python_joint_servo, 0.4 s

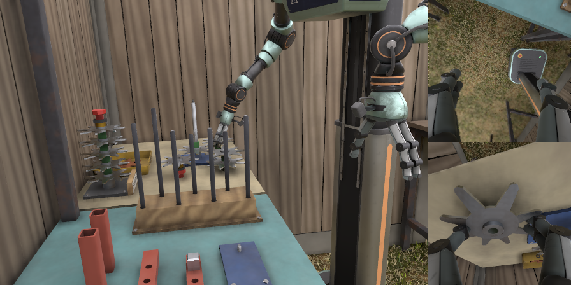R joints -42 42 90 25 -27 -51, 237 -506 41, 36 -14 -92, 42 91 3, 87, tips 0 -56 146, 12 46 147, -12 50 146. L joints -53 69 131 39 -62 134, 203 362 188, 0 0 -100, 0 -100 0, 126, tips 0 75 145, 12 -74 147, -12 -74 147. Torso joints 932. Base. Camera 755 866 422, -33 -91 -25, -93 36 -5
right.servo_j([-0.738, 0.741, 1.572, 0.436, -0.478, -0.885])
right.gripper.move(0.087)
right.move_thumb(0.000, -0.056, 0.146)
right.move_index(0.012, 0.046, 0.147)
right.move_middle(-0.012, 0.050, 0.146)
left.servo_j([-0.934, 1.212, 2.293, 0.683, -1.085, 2.345])
left.gripper.move(0.126)
left.move_thumb(0.000, 0.075, 0.145)
left.move_index(0.012, -0.074, 0.147)
left.move_middle(-0.012, -0.074, 0.147)
torso.move(0.932)
base.move(0.000, 0.000, 0.000)

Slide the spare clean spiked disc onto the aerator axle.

right.servo_j([-0.755, 0.875, 1.678, 0.469, -0.592, -0.780])
right.gripper.move(0.070)
right.move_thumb(0.000, -0.026, 0.144)
right.move_index(0.012, 0.027, 0.146)
right.move_middle(-0.012, 0.025, 0.144)
left.servo_j([-0.933, 1.210, 2.292, 0.684, -1.085, 2.344])
